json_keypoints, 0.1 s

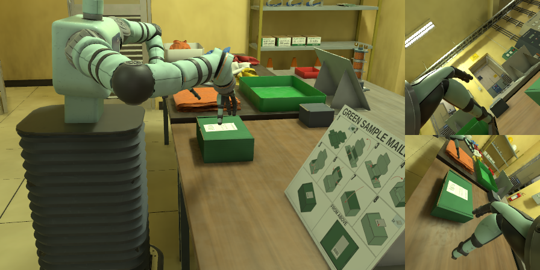R 447 -211 194, 0 0 -100, 46 89 0, 81, tips 13 -10 103, 18 88 105, 4 90 105. L 416 248 173, 86 -17 -48, -47 8 -88, 81, tips 12 10 103, 18 -86 105, 3 -89 105. Base. Camera 298 -1347 564, 6 93 -35, 100 -7 0
{"right": {"points": [446.9, -211.0, 313.7, 424.0, -255.2, 193.5, 470.6, -166.0, 193.9], "thumb": [12.9, -10.3, 103.3], "index": [18.1, 87.9, 104.7], "middle": [3.6, 89.6, 105.3]}, "left": {"points": [312.4, 268.4, 230.8, 391.9, 251.7, 129.1, 439.4, 243.5, 217.4], "thumb": [12.4, 10.3, 103.3], "index": [17.5, -86.4, 105.1], "middle": [3.5, -89.3, 105.3]}, "base": [0.0, 0.0, 0.000]}

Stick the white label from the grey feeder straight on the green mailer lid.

{"done": true}
